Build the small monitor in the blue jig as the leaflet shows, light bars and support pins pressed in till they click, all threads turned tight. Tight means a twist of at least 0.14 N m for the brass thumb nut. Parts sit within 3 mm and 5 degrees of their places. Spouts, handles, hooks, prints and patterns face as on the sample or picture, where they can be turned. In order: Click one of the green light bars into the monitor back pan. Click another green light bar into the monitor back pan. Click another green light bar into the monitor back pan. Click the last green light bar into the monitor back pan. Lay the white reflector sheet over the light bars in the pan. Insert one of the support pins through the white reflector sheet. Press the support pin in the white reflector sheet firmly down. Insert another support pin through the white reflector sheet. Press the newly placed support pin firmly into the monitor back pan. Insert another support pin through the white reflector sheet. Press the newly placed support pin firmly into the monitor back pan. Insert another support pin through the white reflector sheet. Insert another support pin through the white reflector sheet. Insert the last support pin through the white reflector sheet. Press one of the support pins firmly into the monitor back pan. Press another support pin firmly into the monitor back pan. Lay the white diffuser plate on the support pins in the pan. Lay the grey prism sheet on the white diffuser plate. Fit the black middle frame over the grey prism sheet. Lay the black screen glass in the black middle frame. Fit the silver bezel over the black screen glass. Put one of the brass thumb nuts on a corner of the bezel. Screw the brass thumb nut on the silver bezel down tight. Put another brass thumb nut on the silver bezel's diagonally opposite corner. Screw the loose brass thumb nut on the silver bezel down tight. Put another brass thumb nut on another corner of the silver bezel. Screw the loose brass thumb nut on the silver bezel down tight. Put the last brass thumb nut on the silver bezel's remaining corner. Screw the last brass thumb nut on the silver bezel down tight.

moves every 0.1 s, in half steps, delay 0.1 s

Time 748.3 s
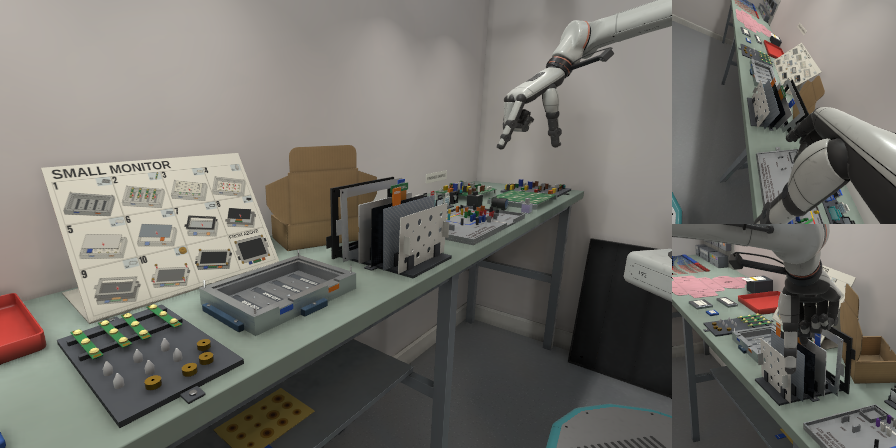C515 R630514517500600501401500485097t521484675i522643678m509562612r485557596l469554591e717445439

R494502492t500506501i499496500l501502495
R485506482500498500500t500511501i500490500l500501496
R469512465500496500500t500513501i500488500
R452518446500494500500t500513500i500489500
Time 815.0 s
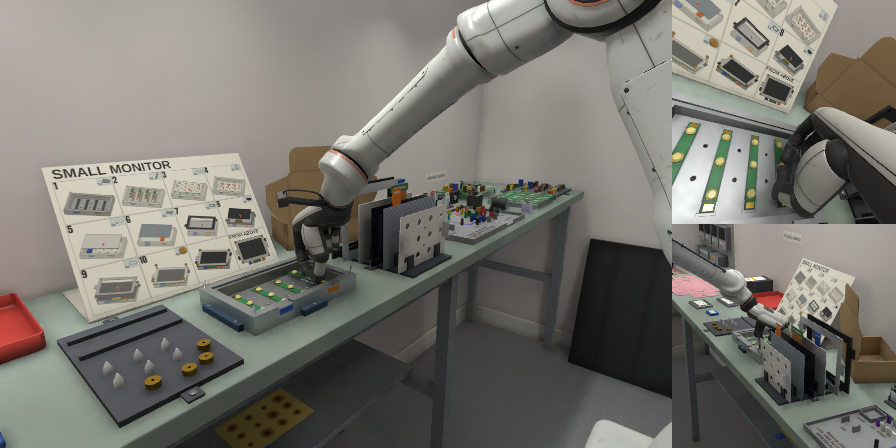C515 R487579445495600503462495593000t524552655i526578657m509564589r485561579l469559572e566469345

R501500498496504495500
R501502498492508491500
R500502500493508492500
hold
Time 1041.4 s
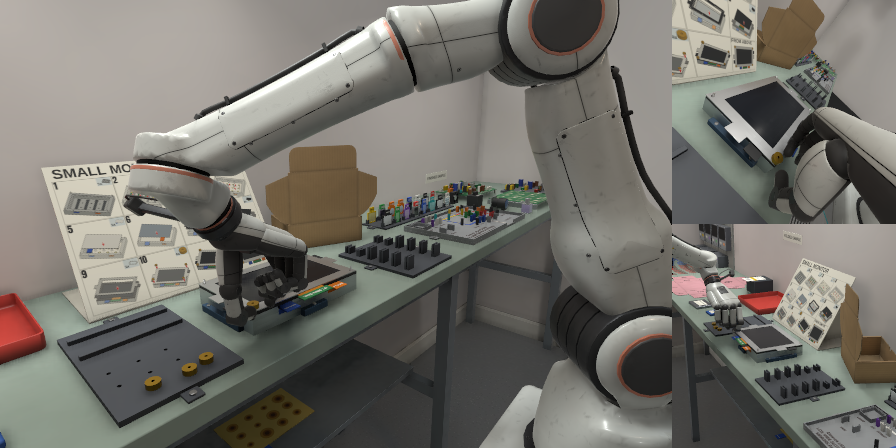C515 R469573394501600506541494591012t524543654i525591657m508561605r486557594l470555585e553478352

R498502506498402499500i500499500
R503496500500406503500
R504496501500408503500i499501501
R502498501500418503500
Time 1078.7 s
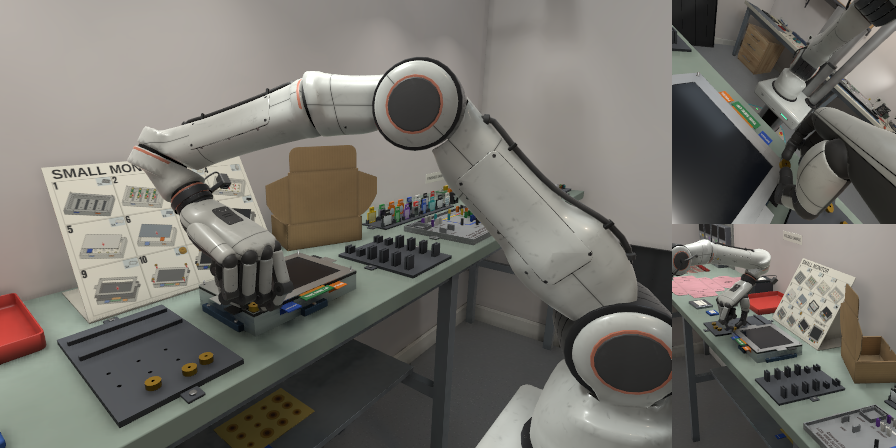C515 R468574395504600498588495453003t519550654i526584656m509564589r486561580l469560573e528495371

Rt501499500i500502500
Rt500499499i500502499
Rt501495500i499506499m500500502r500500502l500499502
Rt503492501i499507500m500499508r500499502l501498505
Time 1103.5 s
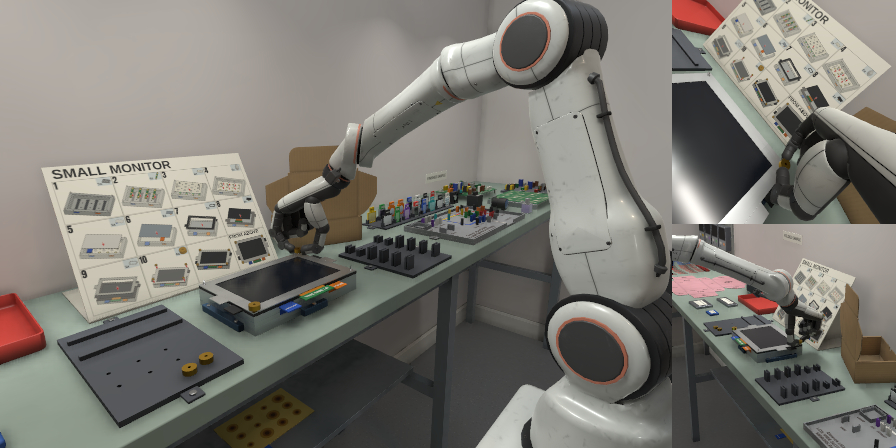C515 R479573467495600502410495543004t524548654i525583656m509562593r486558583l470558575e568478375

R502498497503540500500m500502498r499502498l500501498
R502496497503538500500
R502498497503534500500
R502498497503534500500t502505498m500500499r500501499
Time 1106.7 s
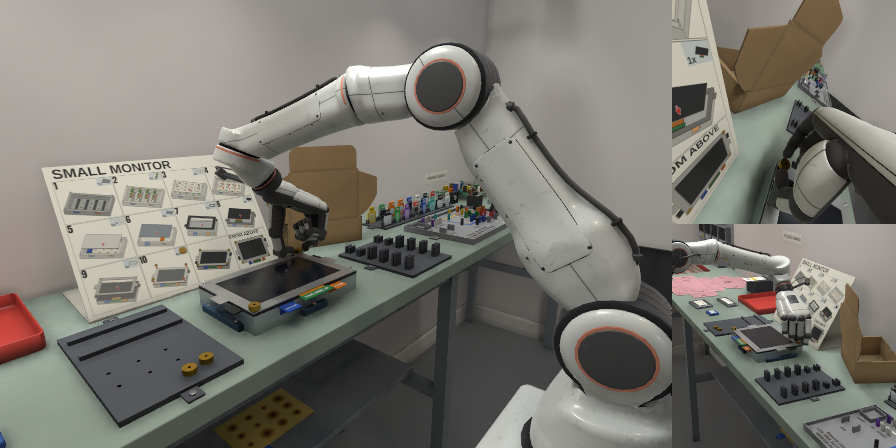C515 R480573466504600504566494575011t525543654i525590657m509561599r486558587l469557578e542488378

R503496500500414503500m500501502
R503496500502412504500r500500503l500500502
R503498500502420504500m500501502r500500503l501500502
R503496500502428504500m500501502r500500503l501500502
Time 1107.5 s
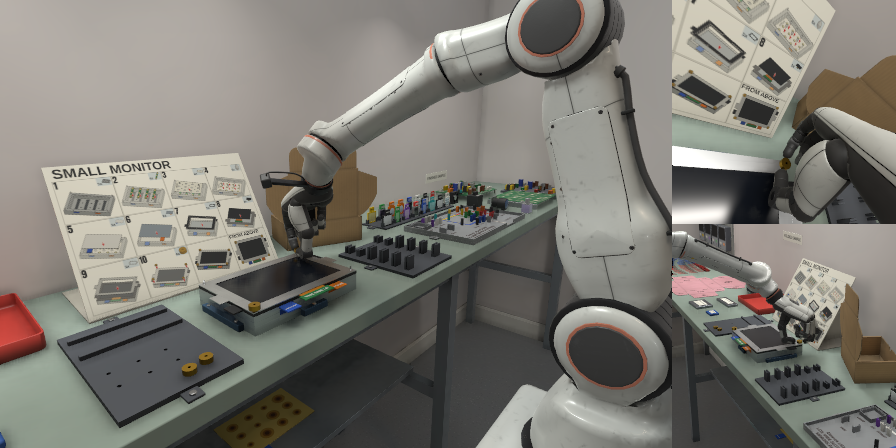C515 R480573466499600505459495591012t525543654i525590657m509562604r486558593l470557583e567476367

R503496502499464504500l501499501
R502498501499466504500
R502498501500466503500
R502498501500466503500
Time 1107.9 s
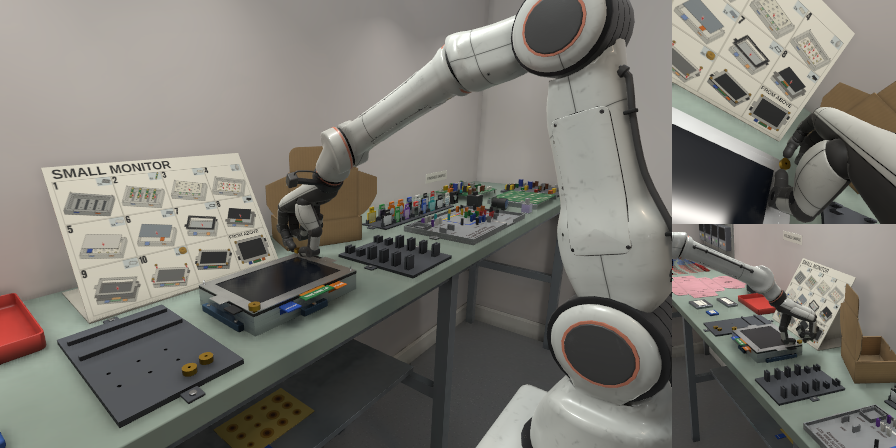C515 R480573467497600505435495576012t525543654i525590657m509562605r486557594l470555584e569476368

R502496501500464503500
R502498501499460502500
R502498501499456502500
R499498502499452502500
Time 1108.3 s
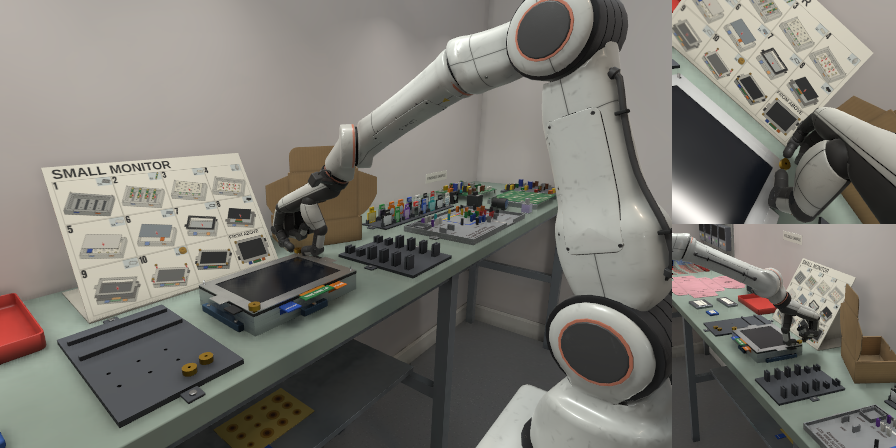C515 R480573467496600504416495555012t525543654i525590657m509562605r486557594l470555584e569476371

R499496502499444502500
R499498502499436502500
R500498500499430502500
R502500501497420500500
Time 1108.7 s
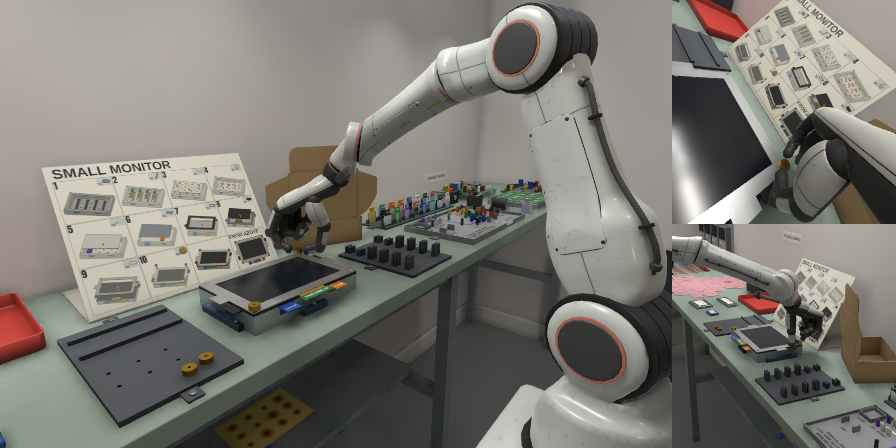C515 R479573467495600503401495516012t525543654i525590657m509562605r486557594l470555584e566480381

R500500500497420500500t500505501i501495500
R500500500497428500500
R500498500496448499500i501495500
R500498500496474499500t499498500i500495500
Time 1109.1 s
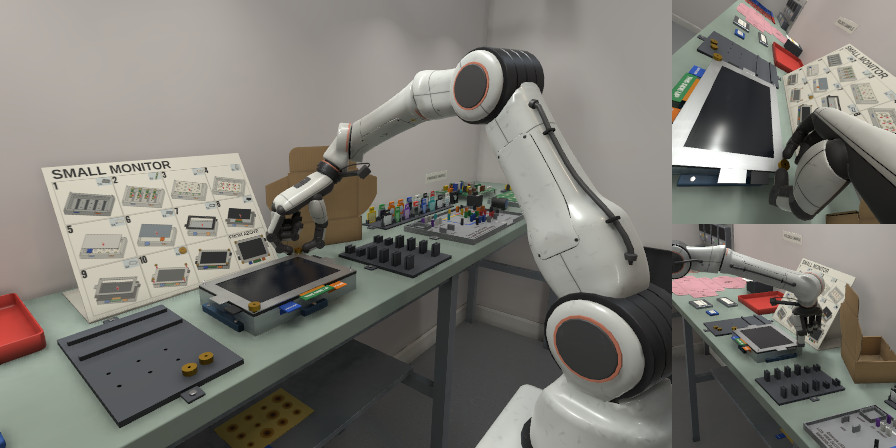C515 R479573467495600500409495459007t525546655i525587657m509562605r486557594l470555584e559490396

R501500498t500498499i500499499
Rt500501498i500498498m500500499r500500499l500500499
Rt500505498i501496497m500500496r500500496l500501497
Rt500506498i501494498m500500495l501501496
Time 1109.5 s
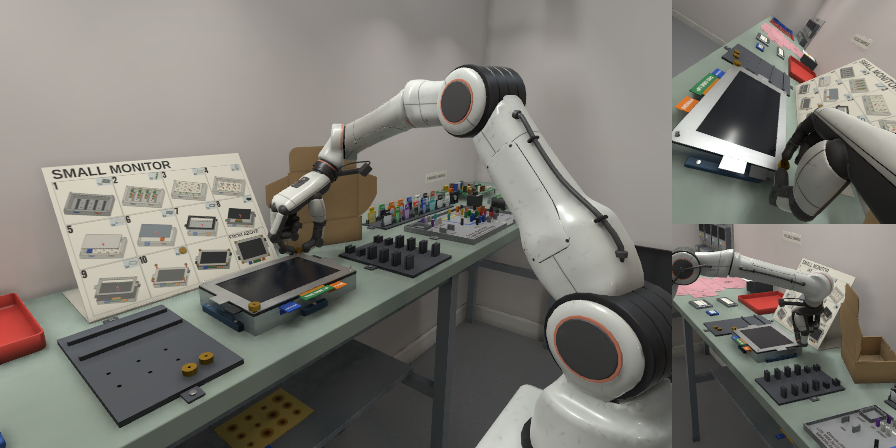C515 R479573467495600498414495449007t525545654i525585656m509562605r486557594l470555584e556493400

R501498498500502500500i501495498m500500495r500500496l501501496
R501498498500524500500i501494498m500500495r500500496l501501497
R503498500500550500500t501505499m500500496r500500496l500501497
R504496501502570501500m500500496r500500496l500501497
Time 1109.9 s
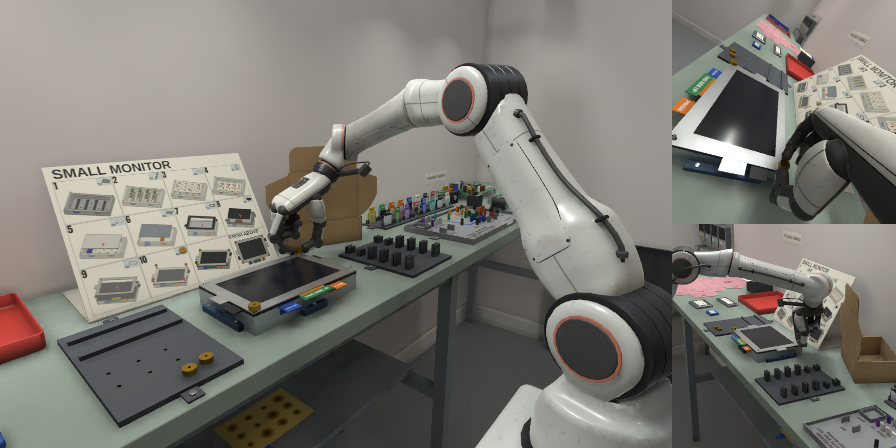C515 R479574467495600498411495456005t524547654i526584656m509562599r486557589l470557579e557492398

R504496501502580501500t501505498m500500496r500501496l500501497
R504496498502580501500
R505498496504574501500m500500496r499501496l500501497
R505496496504564501500
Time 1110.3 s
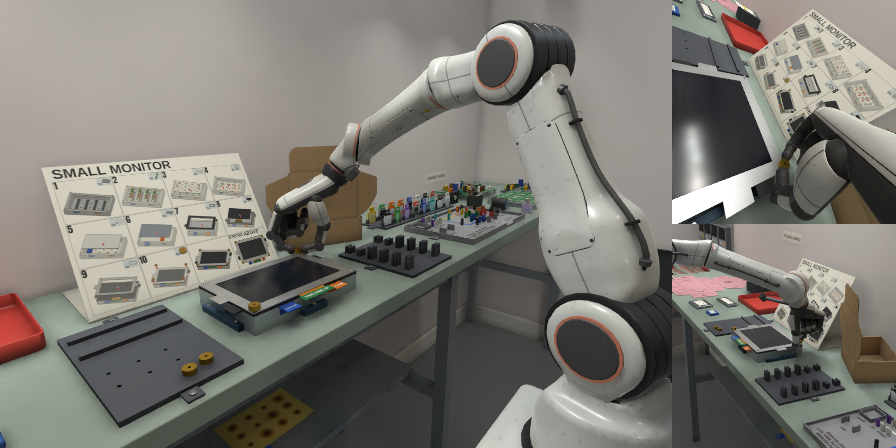C515 R479574467495600500401495511004t524548654i526583656m509562594r486558584l470558576e565481383

R504496498504556501500m500501497r499501497l500501497
R504498498503548500500
R502496497503544500500m500502498r500502498
R502498497503540500500
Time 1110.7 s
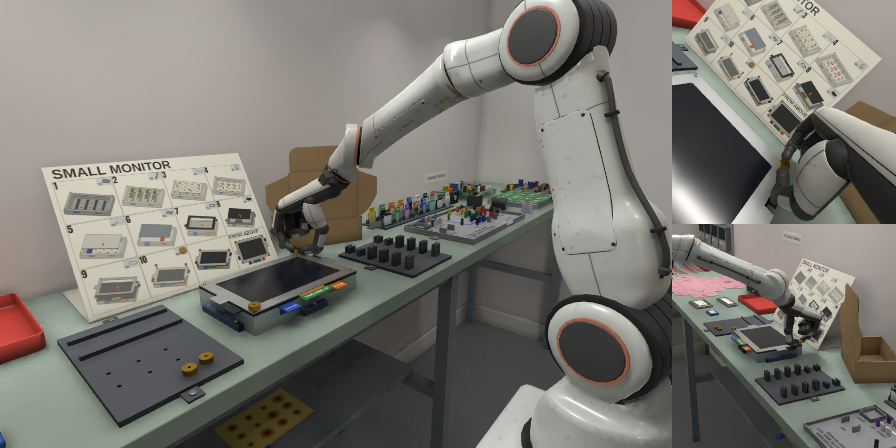C515 R480573467495600502414495552004t524548654i526583656m509563590r486559581l469559573e568477373

R502498497503536500500
R502498497501534498500
R502496497501534498500
R502496497501534498500
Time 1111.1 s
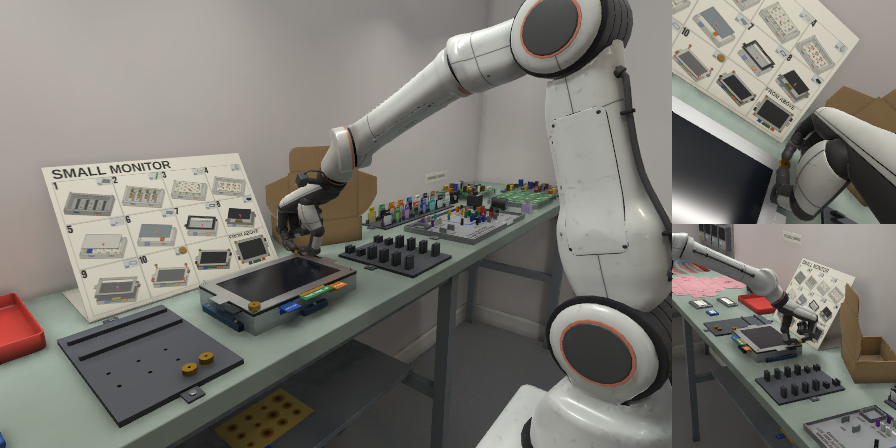C515 R480573467496600504433494574005t524548654i526583656m509564589r486560580l469559572e569476368

R502498497503536500500
R502498497501540498500
R502498497501544498500
R502498497502552497500
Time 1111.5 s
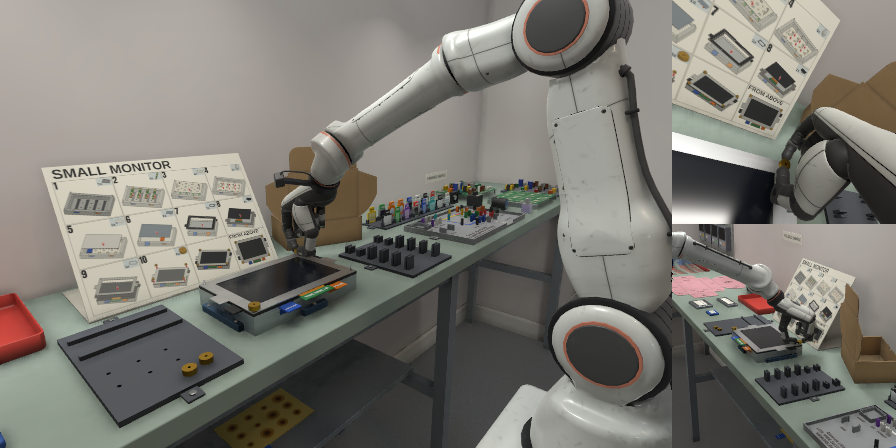C515 R480573467497600505456494589005t524548654i526583656m509564589r486560580l469559572e568475366

R502498497502560497500
R501498496501570498500
R501498496501578498500t502504499r499501499
R501498496502584497500
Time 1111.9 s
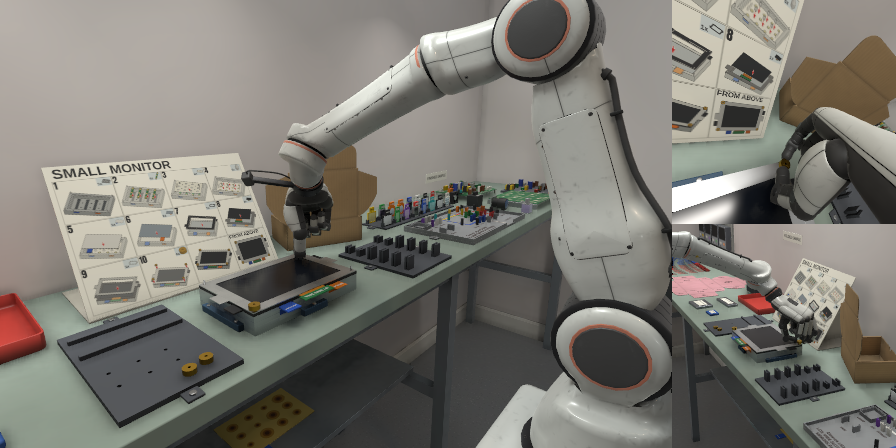C515 R480573467499600505499495600004t524548653i526584656m509564589r486560580l469559572e562477368

R501498496501586496500
R500498497500586497500
R500498497500584497500
R498498496500578497500
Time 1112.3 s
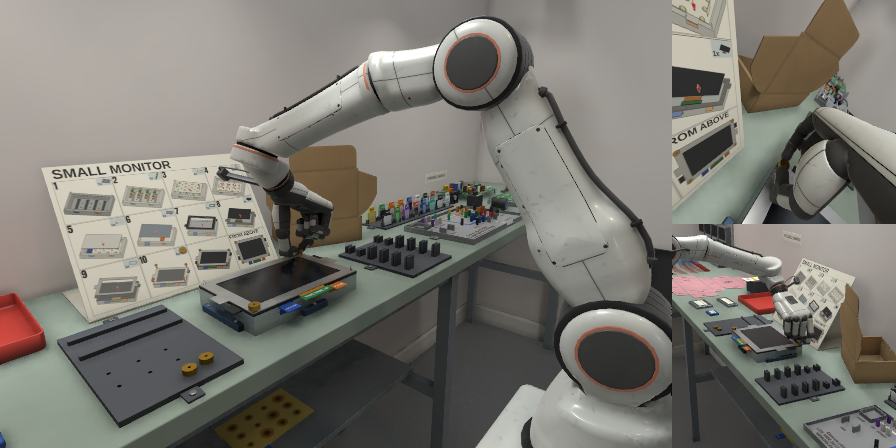C515 R480573466502600505560495580005t525548654i526583656m509564589r485561579l469559572e546486376

R498500496498574499500
R500500497498568499500
R500498497497560498500t501503499
R500500497498554499500t500502499i500498499
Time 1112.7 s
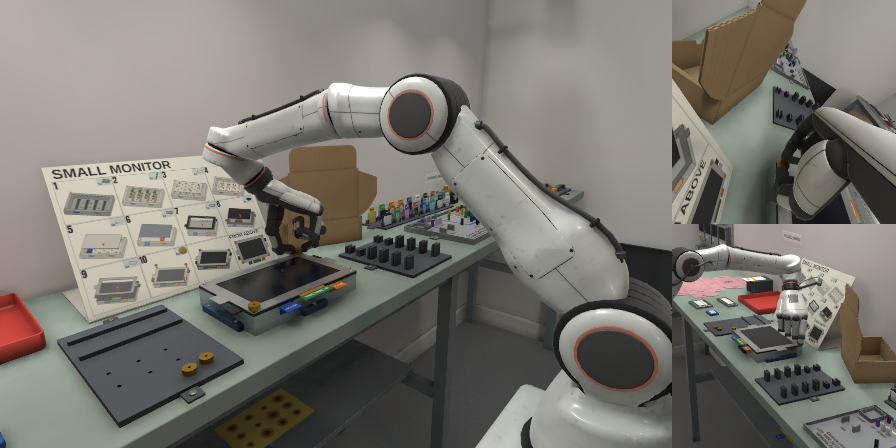C515 R480573466504600504593495536005t525548654i526583656m509564589r485561579l469559572e532499387

R500500497498544499500t499500500i500501500l500500501
R501500498497516500500t500499500l500500501
R503502500497484500500t500498500i500502500l501500500
R504498498500460500500t501497500i500502500l501500500
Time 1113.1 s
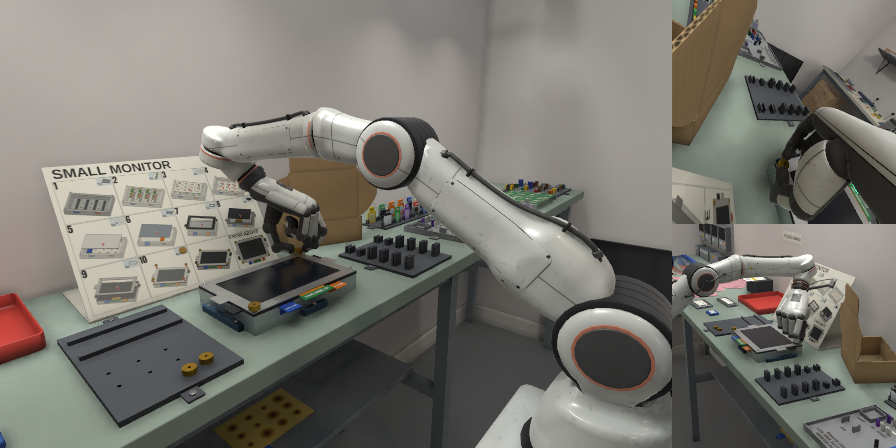C515 R480573466505600501600495508006t525548654i526585657m509564589r485561579l468559572e526510394

R503498500500446500500t500495500i499504500
R501498498500438500500m500500501r500500501
R503498500502432501500t499498500i499503500m500499507r500499502l500500504
R503496500500428503500m500499508r501497509l501497507
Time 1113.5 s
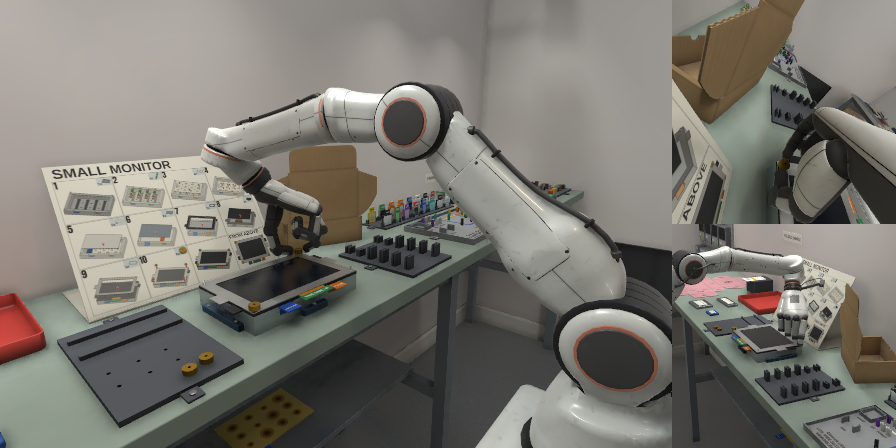C515 R480573466506600502592494539011t525544654i525588657m509564589r485561579l469559572e533498386

R503496500500422503500t499500501m500499508
R503496500502418501500m500499505
R504496498502412501500l501500502
R503498500502414504500
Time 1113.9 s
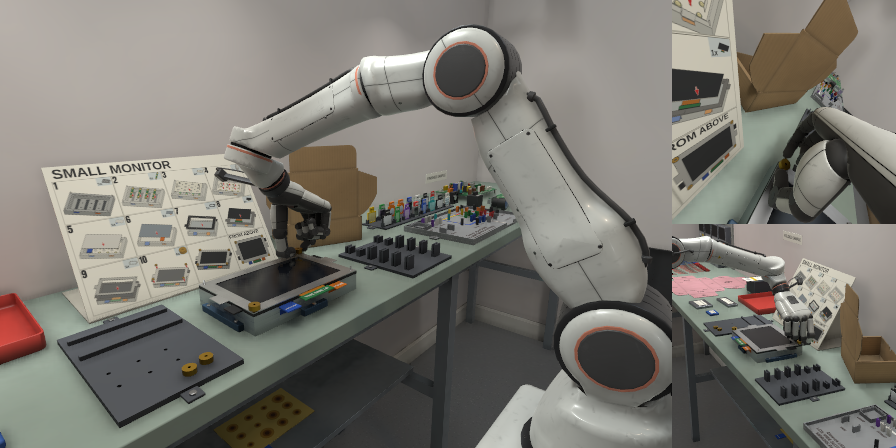C515 R480573466504600504550495586012t525543654i525590657m509563598r486558588l469556579e547484375

R504498501502416504500
R504498501500422503500
R504498501500432503500
R504496501500438503500
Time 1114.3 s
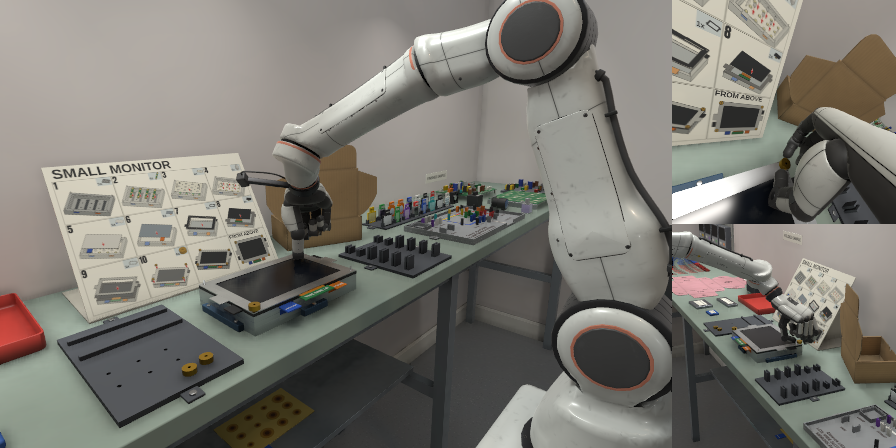C515 R480573466500600505489495599012t525544654i525590657m509562599r486558589l470557580e563477368

R504496501500448503500
R503498502502456504500
R502498504502462504500
R502498504502464501500
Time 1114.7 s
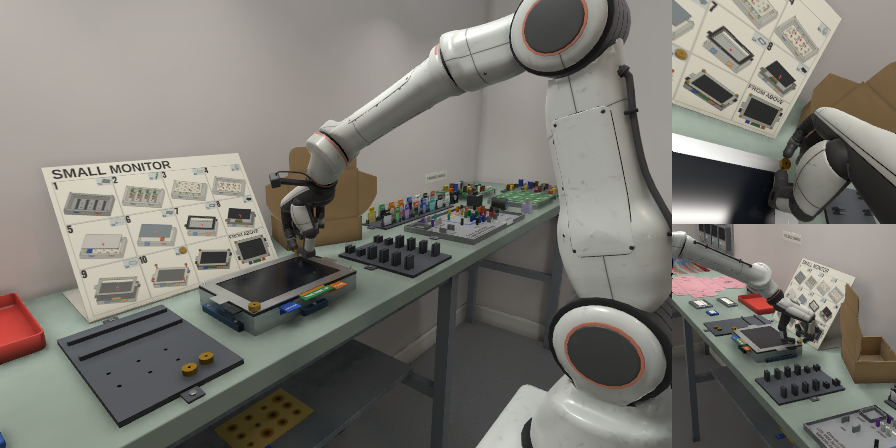C515 R480573466498600505451495587012t525543654i525590657m509562599r486558589l470557580e568475366

R502498501500466500500
R502498501499466502500
R503498502499464502500
R502498501499462502500
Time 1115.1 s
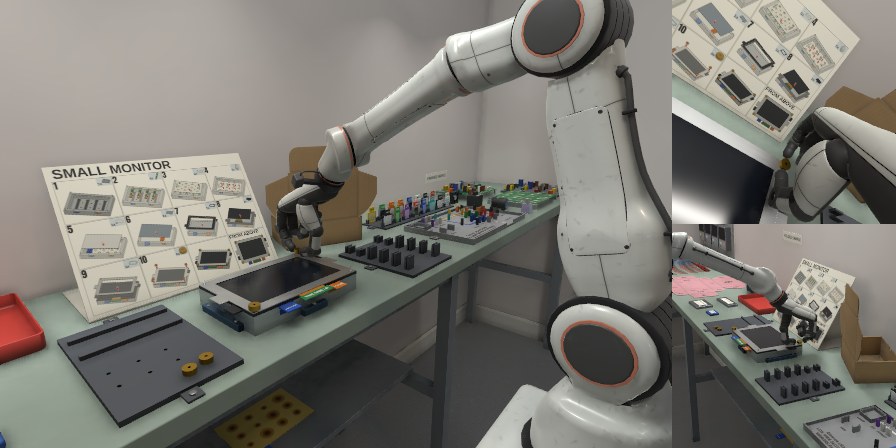C515 R480573467497600505430494571012t525543655i525590657m509562599r486558589l470557580e569476368

R502498501499460502500
R500498503499456502500
R499498502499450502500
R500498500499440502500
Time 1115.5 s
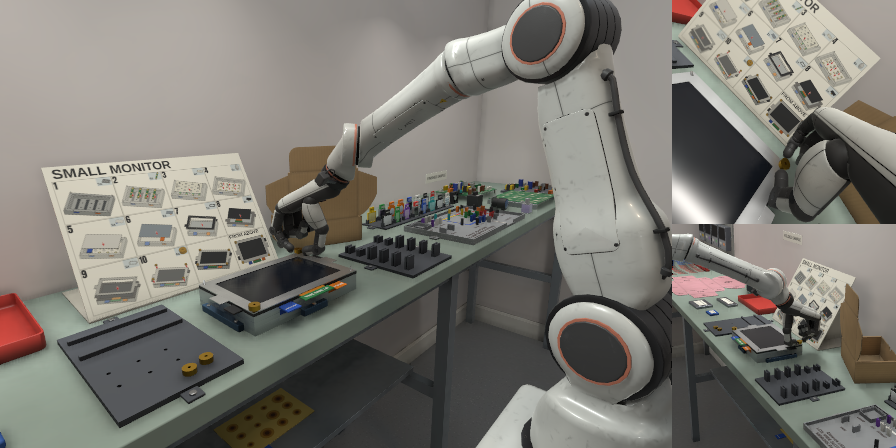C515 R480573467496600504412495547012t524543655i525590657m509562599r486558589l470557580e568477373

R500498500498434503500m500500503r500500502l500499502
R499498502498426503500r500500503
R499498502497420500500i500499500m499500506r500499505l501499504
R500498500497422500500t500505500i501495500
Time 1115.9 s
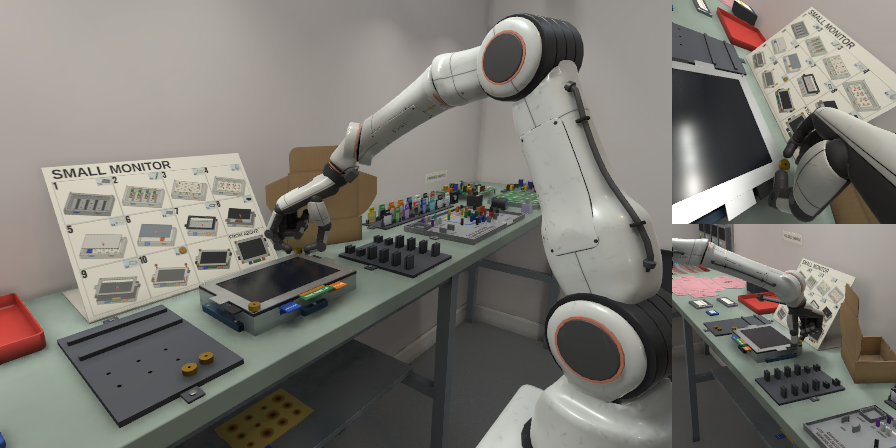C515 R479573467495600502400495498012t524543655i525590657m509562602r486558590l469556582e564482385

R500500500497428500500
R501500498497450500500i501494500
Rt500498500i500494500
R501498498497496498500t500498499i500499499
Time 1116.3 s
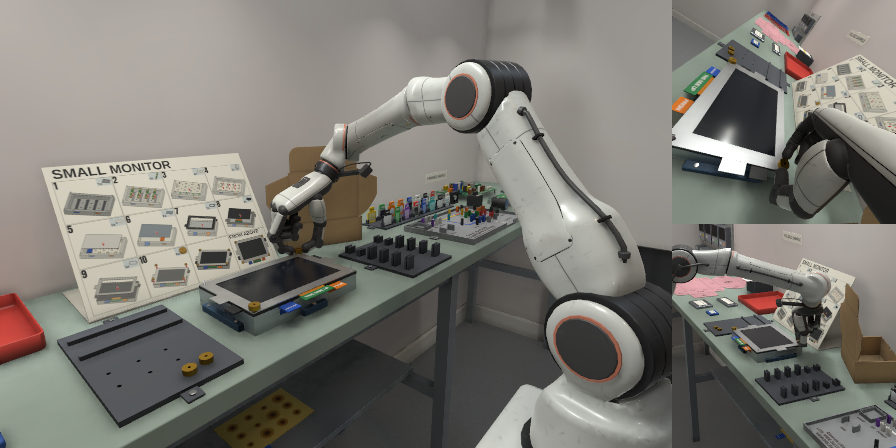C515 R479574467494600499413495450006t525547655i526586657m508562606r486557594l470555585e557492399

Rt500501499i500498498m500500498r500500499l500500499
Rt501504498i501496497m500499495r500500496l500500496
Rt500504499l501500496
R501496498500516500500t500504499m500500495r500500496l501501496
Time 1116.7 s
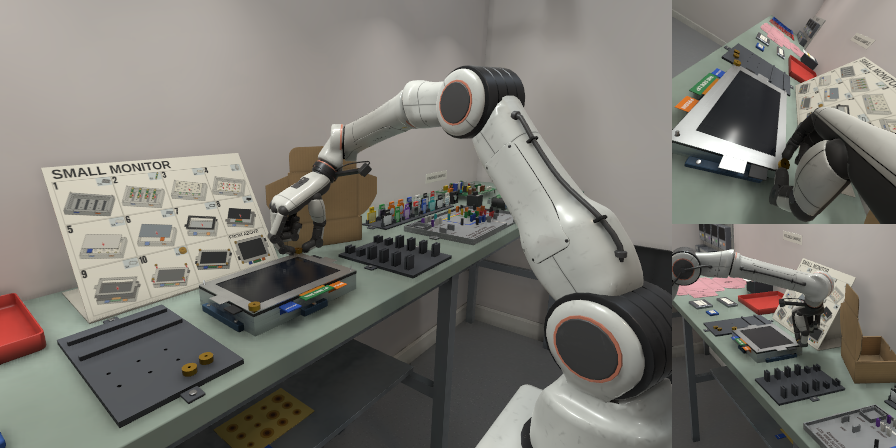C515 R479574467496600498414495449006t525546654i526585656m509562604r486557593l470555583e556493400

R503496500500542500500i500496498m500500495r500500496l501501496
R503496500502564501500r500500496
R504496498502578501500m501500496r499501496l500501497
R504496498502582501500t501504499i501496499m501500496r499501496l500501497
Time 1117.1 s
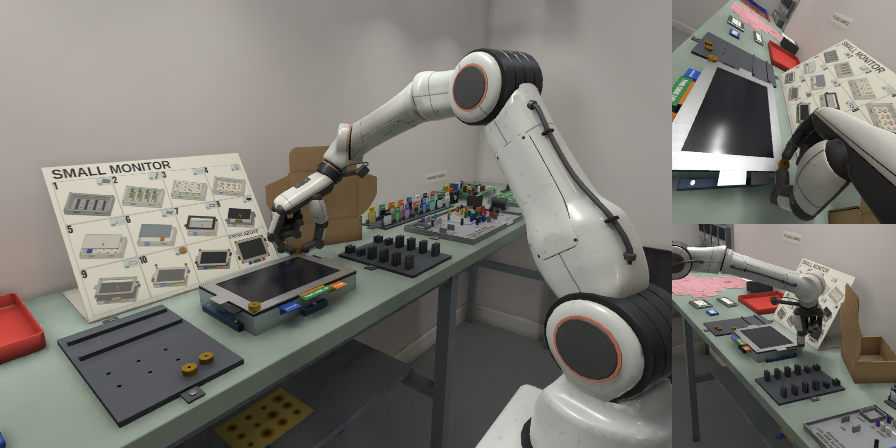C515 R479574467496600499403495475004t524547654i525584656m509561597r487557587l470556578e560487393

R504496498503576502500i501495498m500500496r499501496l500501497
R504496498504568501500t501505498m500501496r500501496l500501497
R502496497504560501500i501494498m500501497l500501497
R502498497504552501500t502506498m500501497r500502498l500501498
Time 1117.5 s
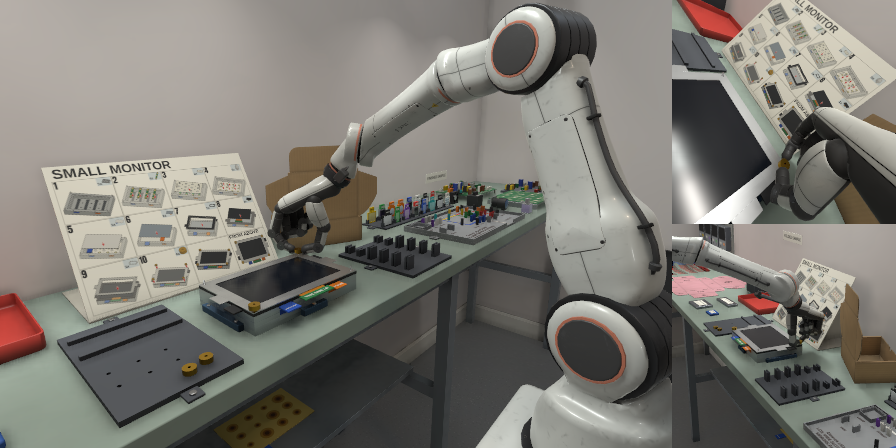C515 R479573467495600501405495531004t524548654i526583656m509562592r486558582l469558574e567479378

R502498497503544500500m500502498l500501499
R502498497503540500500r499502499
R502498497503538500500r499502499
R502498497501536498500
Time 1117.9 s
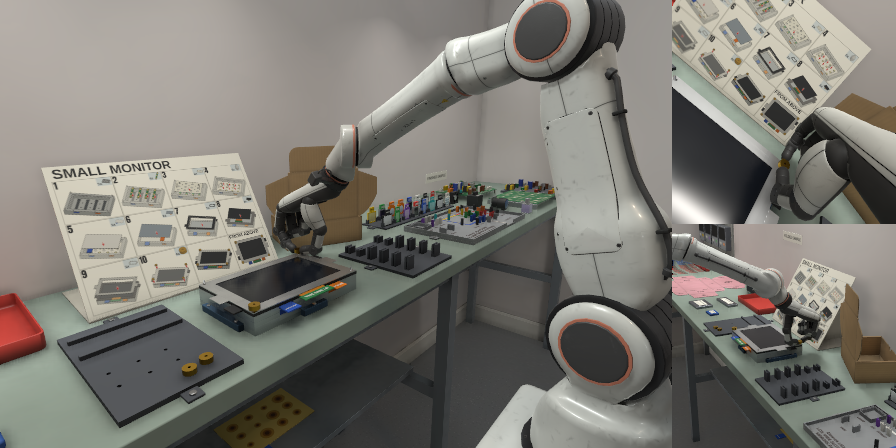C515 R480573467495600503420495560004t524548654i526583656m509563589r486559580l469559573e569476370

R502498497501534498500
R501498496503534500500
R501498496503536500500
R502498497501538498500
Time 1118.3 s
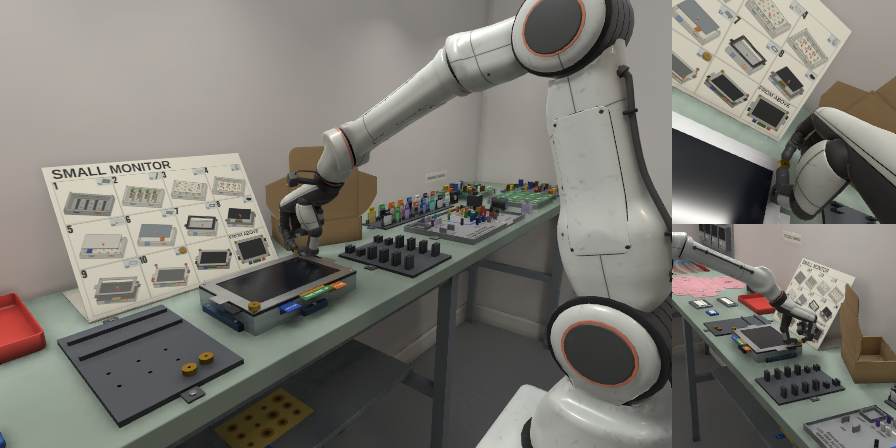C515 R480573467496600504441494581004t524548654i526583657m509564589r485561580l469559572e569475367

R501498496501540498500
R501498496501550498500
R501498496502558497500
R500498497502566497500
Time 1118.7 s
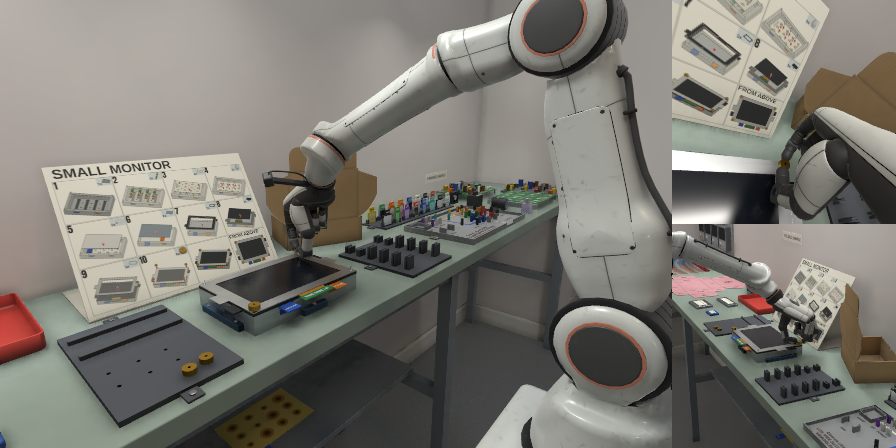C515 R480573467497600505470494595004t524549654i526583657m509564589r485561580l469559572e567476366

R500498497501576498500
R500498497501584498500
R498498496500586497500
R498498496500586497500
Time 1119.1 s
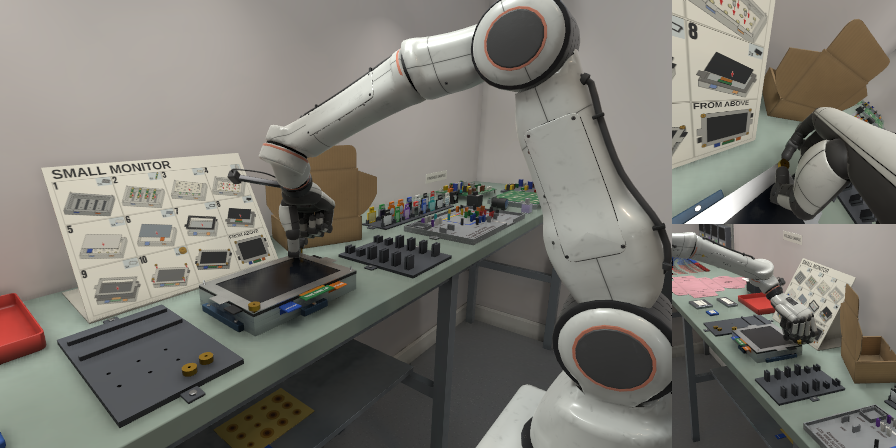C515 R480573467500600506526494596004t524548654i526583657m509564589r485561580l469559572e556480371

R500498497500584497500
R500498497498580496500
R500498497498576496500
R498498499498568499500
